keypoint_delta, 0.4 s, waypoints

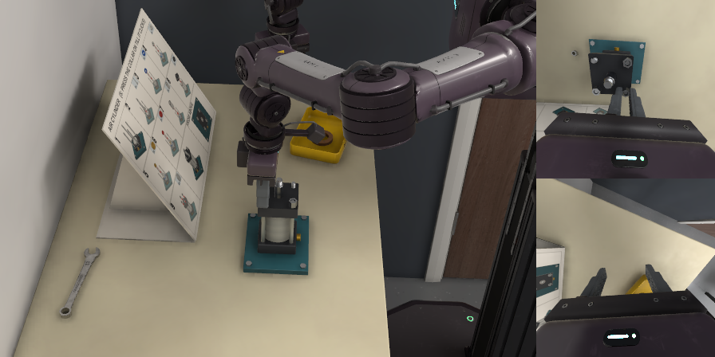R 47 1061 1589, 0 100 0, 92 0 38, 70. L 8 1000 1121, 0 100 0, -8 0 -100, 12. Base. Camera 1995, 1 65 76, 100 -2 0

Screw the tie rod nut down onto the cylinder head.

R500500500 L500501500498499512504499486 B500500500
